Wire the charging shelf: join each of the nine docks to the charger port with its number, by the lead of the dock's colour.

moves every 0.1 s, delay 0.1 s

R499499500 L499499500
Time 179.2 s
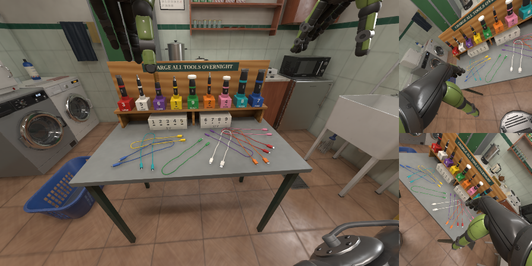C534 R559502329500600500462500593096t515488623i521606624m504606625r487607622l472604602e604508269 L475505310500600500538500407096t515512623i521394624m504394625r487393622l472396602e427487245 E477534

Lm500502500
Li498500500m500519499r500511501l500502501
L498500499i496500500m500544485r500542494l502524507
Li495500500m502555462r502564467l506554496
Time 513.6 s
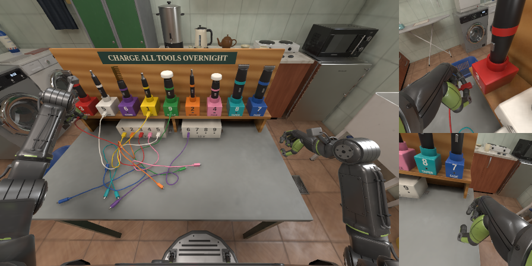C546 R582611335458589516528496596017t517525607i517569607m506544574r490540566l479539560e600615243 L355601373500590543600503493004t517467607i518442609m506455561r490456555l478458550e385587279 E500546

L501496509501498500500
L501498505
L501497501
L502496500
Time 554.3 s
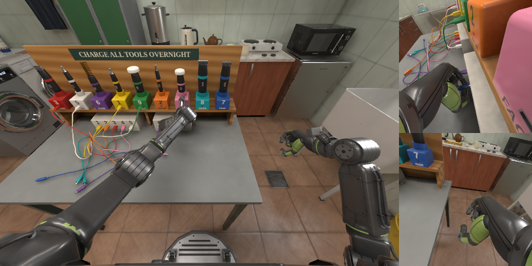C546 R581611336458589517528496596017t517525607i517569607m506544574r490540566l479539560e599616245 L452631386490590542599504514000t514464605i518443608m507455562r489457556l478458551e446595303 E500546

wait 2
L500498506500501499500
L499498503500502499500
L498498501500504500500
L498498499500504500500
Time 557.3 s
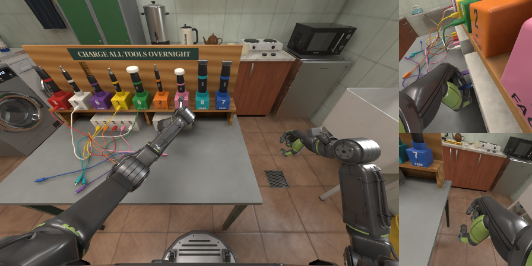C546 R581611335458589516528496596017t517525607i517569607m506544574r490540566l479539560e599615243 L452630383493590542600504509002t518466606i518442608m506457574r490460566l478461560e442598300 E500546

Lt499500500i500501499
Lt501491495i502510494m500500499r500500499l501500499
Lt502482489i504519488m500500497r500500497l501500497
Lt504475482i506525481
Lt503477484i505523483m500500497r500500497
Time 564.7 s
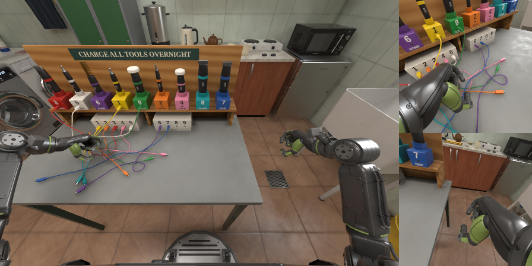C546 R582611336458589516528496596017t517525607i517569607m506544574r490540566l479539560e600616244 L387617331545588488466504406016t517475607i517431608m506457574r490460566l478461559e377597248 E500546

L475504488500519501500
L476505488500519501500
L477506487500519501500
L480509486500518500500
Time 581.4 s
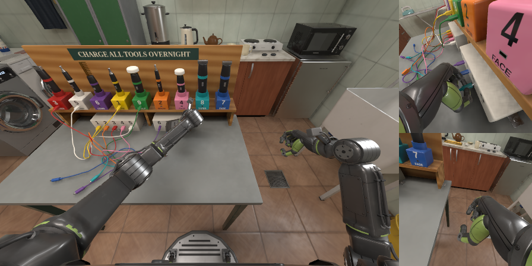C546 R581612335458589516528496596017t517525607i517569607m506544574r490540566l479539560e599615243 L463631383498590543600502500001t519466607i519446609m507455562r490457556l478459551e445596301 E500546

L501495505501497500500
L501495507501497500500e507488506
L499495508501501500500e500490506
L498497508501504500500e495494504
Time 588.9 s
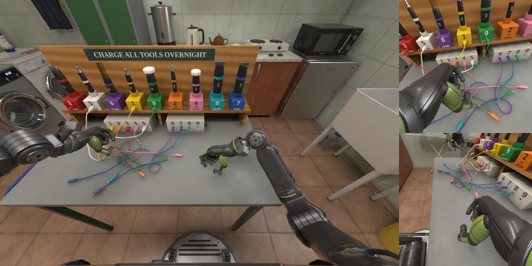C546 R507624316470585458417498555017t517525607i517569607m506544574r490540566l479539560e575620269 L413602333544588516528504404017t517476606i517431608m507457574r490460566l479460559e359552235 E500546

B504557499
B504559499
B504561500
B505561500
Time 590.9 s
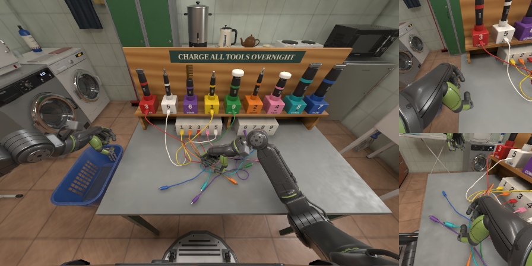C546 R508624316470585458417498555017t517525607i517569607m506544574r490540566l479539560e579619269 L414602333544588516528504404017t517476606i517431608m507457574r490460566l479460559e363552235 E500546

hold
R499500498t500501500i500499500 L499499499
R497506493501500499500t500503499i500498499
R495513487503501498500t500509497i501492497m500500497r500501498l500500498
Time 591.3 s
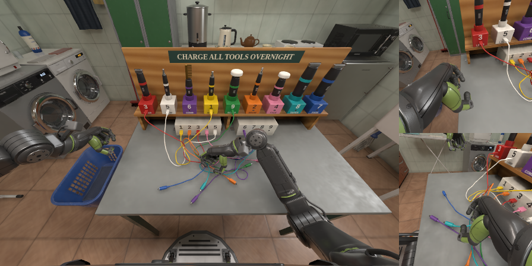C546 R507625316470586458417498555016t517525607i517569607m506544574r490540566l479539560e578620268 L413602333544588516528504404017t517476606i517431608m507457574r490460566l479460559e363552234 E500546

R493520482504502498500t500504499i501496499m500500499r500500499l500500499
R491523479504502498500t501509497i502491497m500500497r500501498l500500498
R491520481503501499500t500496501i499503502m500500502r500500501l500500501
R492516486
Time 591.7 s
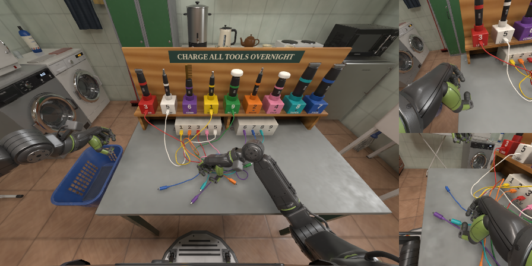C546 R504634308472589463418498557004t518533604i519561605m506544572r490541564l479540558e578624258 L413602333544588516528504404017t517476606i517431608m507457574r490460566l479460559e362552235 E500546

R495513492
R498511496t500497501
R500510499
R501509500
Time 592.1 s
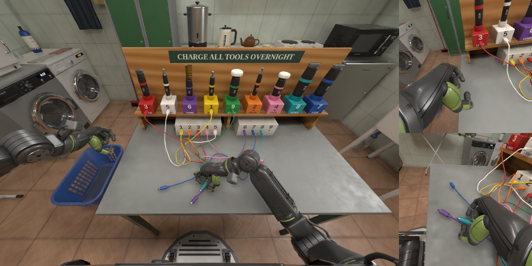C546 R501640305472589464418497557013t517527606i517567608m506544574r490540566l479540559e578625255 L413602333544588516528504404017t517476606i517431608m507457574r490460566l479460559e362552235 E500546

R501505499
R501502499500500499500
Rt499500501
hold
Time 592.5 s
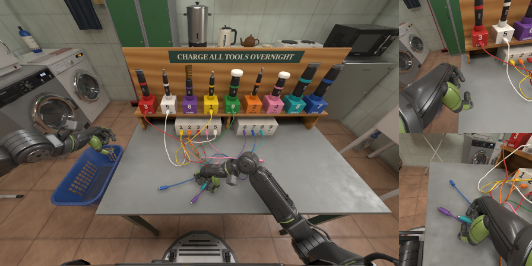C546 R501641305472589464418498557013t518527605i517567608m506544574r490540566l479540559e578625255 L413602333544588516528504404017t517476606i517431608m507457574r490460566l479460559e362552235 E500546

Rt499500502
hold
R499501499t499504501i501495500
hold
Rt500504500
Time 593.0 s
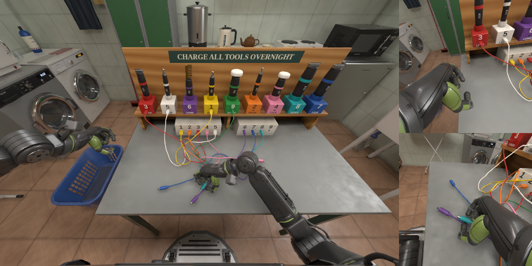C546 R501641305473589464418498557009t518530606i518563608m506544574r490540566l479540559e578625255 L413602333544588516528504404017t517476606i517431608m507457574r490460566l479460559e362552235 E500546

Ri500495500
Rt499502500i500495500
Ri500495500
Rt499503501i500499500
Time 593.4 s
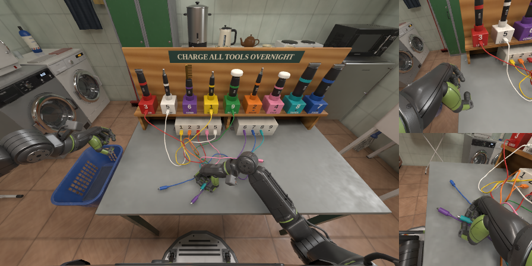C546 R501641305472589464418498557004t518532606i518558608m506544574r490540566l479540559e578625255 L413602333544588516528504404017t517476606i517431608m507457574r490460566l479460559e362552235 E500546

Rt499504501i500501500
Rt500504499i501495498m500500499
Rt501511494i503487493m500500497r500500498l500500498
Rt502519488i505480487r500500497
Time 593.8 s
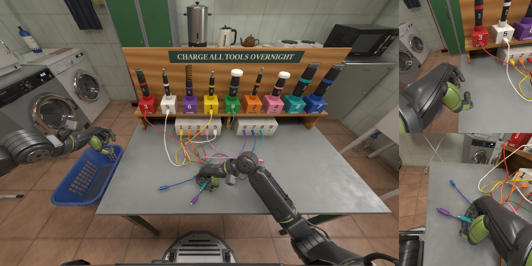C546 R501641305472589464418498557002t519534606i520557608m507544573r490540565l479540559e578625255 L413602333544588516528504404017t517476606i517431608m507457574r490460566l479460559e362552235 E500546

Rt502522487i503479486m500500497l501500497
Rm500500497r500500497
Rm500500497r500500497l501501498
Rm500500497l501500498
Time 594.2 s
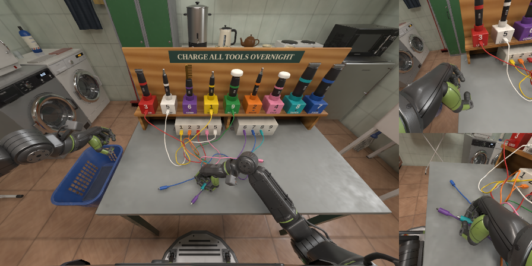C546 R501641305472589464418498557000t518535606i519556607m507544569r490540562l479540556e578625255 L413602333544588516528504404017t517476606i517431608m507457574r490460566l479460559e362552235 E500546

Rt502522486m500500497r500500497l500500498
hold
Ri504480486m500500497r500501497l500500498
hold
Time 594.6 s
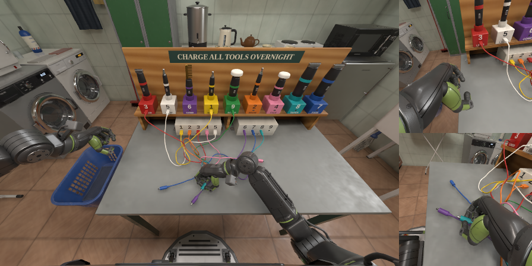C546 R501641305472589464418498557000t518535606i519556607m507544566r490540559l479540554e578625255 L413602333544588516528504404017t517476606i517431608m507457574r490460566l479460559e362552235 E500546

Rt503524484i505478484m500500497l500501498
Rt504529478i506474478m500501498r499501499
Rt504530477i506473477r499501499
R501496500498500501500m500501499l500501499
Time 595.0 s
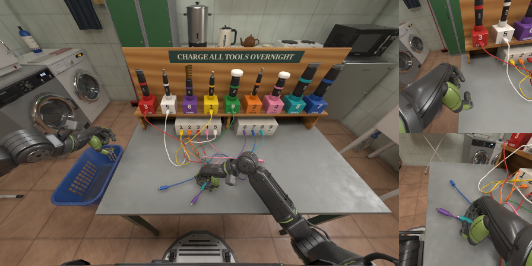C546 R501641305472589464418498557000t518536606i519556607m507545563r490542557l478541552e578625255 L413602333544588516528504404017t517476606i517431608m507457574r490460566l479460559e362552235 E500546

R501489500495500503500i507472477r500501499
R501480500493500505500t505527480i506474480l500501499
R502473500491500506500t504524483i505476483m500501498r500501498l500501498
R505468500489501508500t504520487i505479487m500501497r500501498
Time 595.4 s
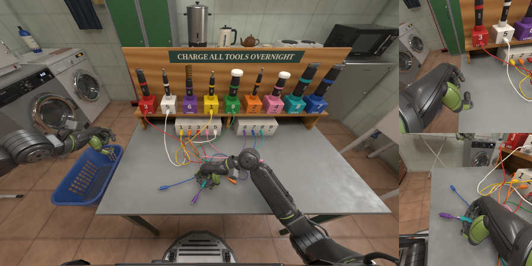C546 R501633305467583455418498557000t517536606i519556607m507545562r490542556l478542551e577624258 L413602333544588516528504404017t517476606i517431608m507457574r490460566l479460559e362552235 E500546

R509465502487502509500t503517490i504483490m500501498e497498509
R513466504486504510500t503516490
R517468505486505510500i504483490m500499501r500501500l500500501
R519470505486506510500m500499502
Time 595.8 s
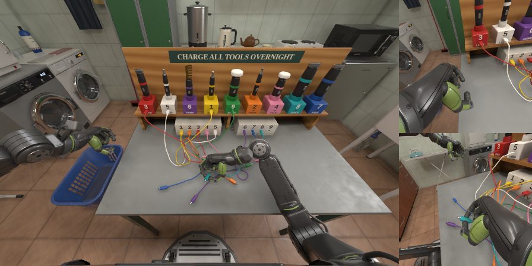C546 R505618306453567443422499563001t517535606i518556608m507546560r490543554l478543550e578623261 L413602333544588516528504404017t517476606i517431608m507457574r490460566l479460559e362552235 E500546

R520471505486506511500t502516491r500500501
R520471505487506511500
R519471505487506511500
R519471504487506512500t503516491
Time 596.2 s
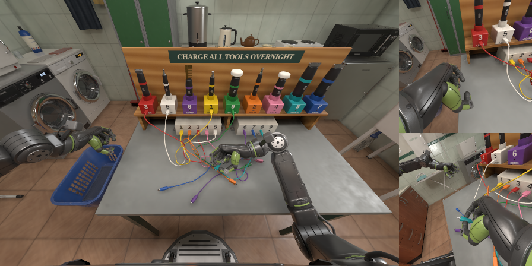C546 R513605308437545437429500570001t516535607i519556608m507545562r490543555l477543551e580622261 L413602333544588516528504404017t517476606i517431608m507457574r490460566l479460559e362552235 E500546

R519471504487506513500i503484490l501499500
R519471504488506513500
R519471504488506512500
R519472504488506513500e498502496
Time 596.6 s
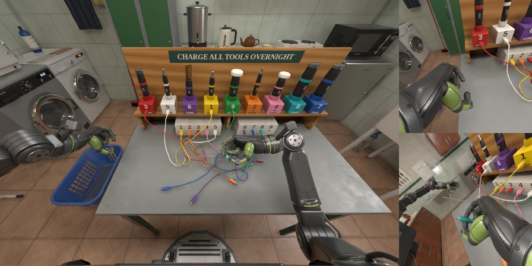C546 R520591311425520437436501577001t517535607i519556608m507545562r490543555l478542551e581622259 L413602333544588516528504404017t517476606i517431608m507457574r490460566l479460559e362552235 E500546

R519471504489506514500e496503495
R519471503489506514500e498503495
R518471503489506513500e498503495
R518472503489506514500
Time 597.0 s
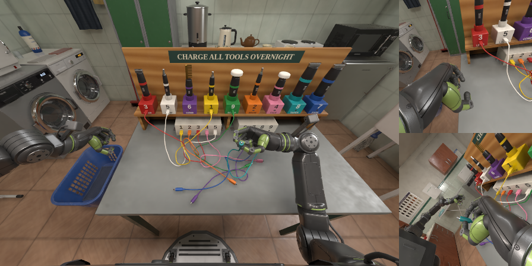C546 R528577313417494444444502583001t517535607i520556608m507545562r490543555l478542551e580624257 L413602333544588516528504404017t517476606i517431608m507457574r490460566l479460559e362552235 E500546

R518471503490506515500
R517473503491506514500t503517490i503483489
R516475503492505513500t503516491i503484490
R513480502494504510500i503484490
